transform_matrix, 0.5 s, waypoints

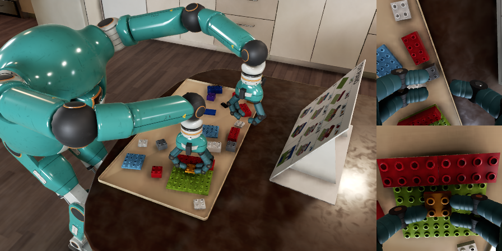R 555 -45 31, 0 0 -100, 97 22 0, 25, tips 0 -23 130, 12 20 131, -12 20 131. L 655 155 116, 0 0 -100, 94 -34 0, 23, tips 0 21 129, 12 -20 131, -12 -20 130. Base. Camera 832 -648 722, -34 71 -62, 90 43 0
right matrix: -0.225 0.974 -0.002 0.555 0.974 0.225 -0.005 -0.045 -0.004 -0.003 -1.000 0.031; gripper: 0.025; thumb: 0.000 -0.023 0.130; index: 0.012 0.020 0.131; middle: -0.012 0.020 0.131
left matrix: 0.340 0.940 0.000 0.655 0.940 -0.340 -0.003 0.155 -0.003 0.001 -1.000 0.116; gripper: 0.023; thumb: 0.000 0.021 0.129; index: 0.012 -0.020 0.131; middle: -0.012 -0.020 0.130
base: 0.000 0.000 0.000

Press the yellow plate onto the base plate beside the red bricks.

right matrix: -0.226 0.974 -0.005 0.557 0.974 0.226 -0.015 -0.038 -0.013 -0.008 -1.000 0.022; gripper: 0.010; thumb: 0.000 -0.020 0.129; index: 0.012 0.018 0.130; middle: -0.012 0.018 0.130
left matrix: 0.340 0.940 0.000 0.655 0.940 -0.340 -0.003 0.155 -0.003 0.001 -1.000 0.117
